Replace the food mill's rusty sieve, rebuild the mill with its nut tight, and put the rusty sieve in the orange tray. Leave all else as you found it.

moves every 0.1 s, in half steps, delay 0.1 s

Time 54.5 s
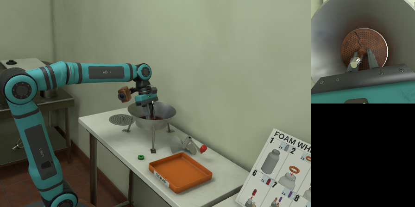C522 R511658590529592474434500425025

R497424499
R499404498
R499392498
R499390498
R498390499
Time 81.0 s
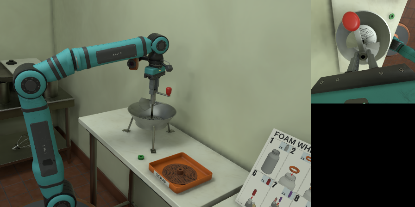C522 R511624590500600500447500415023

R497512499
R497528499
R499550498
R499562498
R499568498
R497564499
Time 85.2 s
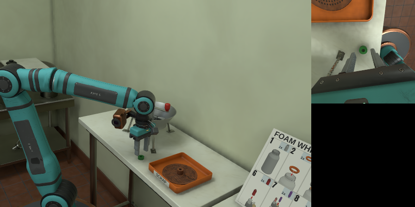C522 R502675540500600500434500425044

hold
hold
R499512499
R499526499
R497534500
R499530501
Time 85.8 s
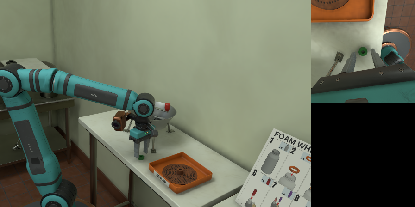C522 R502678540500600500434500425044

R497518500
R499508499
hold
R497498500501502499468
hold
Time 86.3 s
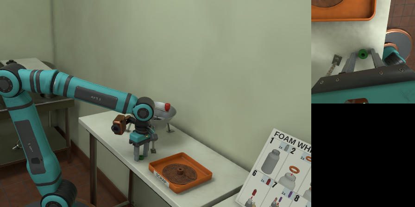C522 R502682540500600500433500425030

hold
hold
R500494500
R499480499
R499458501500498500500
R498426504
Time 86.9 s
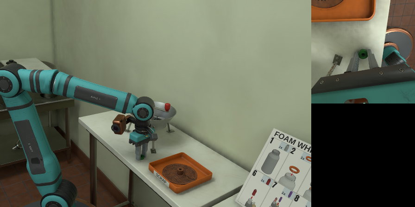C522 R502681540500600501433501426025

R500400508500496500500
R502382517500492500500
R504380529500488500500
R505382543500486500500
R509388555500486500500
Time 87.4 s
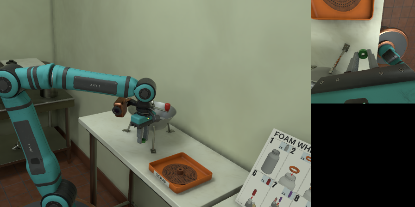C522 R503659543500600500437500423025

R511394568501486502500
R513404579501486502500
R514416589501486502500
R516426598502486499500
R517438608502486499500
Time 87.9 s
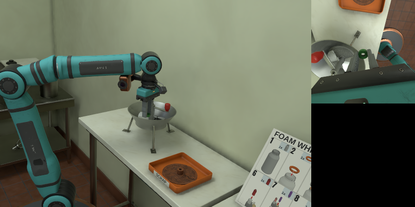C522 R506634561500600500446499416025

R517452614502486499500
R518472616503488501500
R517492609503490501500
R513514580
R507526548
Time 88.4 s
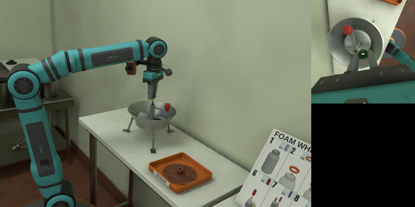C522 R510626583500600500454500411025

R501522520
hold
R499502503
hold
hold
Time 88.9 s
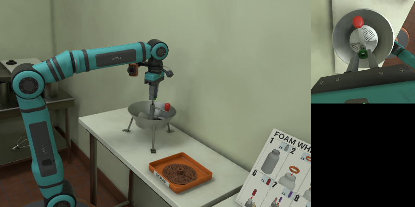C522 R511630590500600501455501411025

hold
R497504499
R497508499
R497512499
R499510498
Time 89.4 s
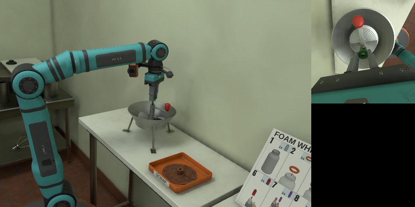C522 R511631590500600501455500411025

R499512498
R497512499
R497512499
R497510499
R499510498
